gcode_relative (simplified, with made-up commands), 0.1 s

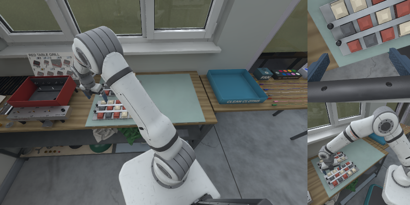R 612 207 180, 0 0 -100, -64 -77 0, 110. Base. Head -27 52. Camera -9 116 793, 55 -28 -79, -46 -89 0

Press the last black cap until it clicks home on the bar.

M2
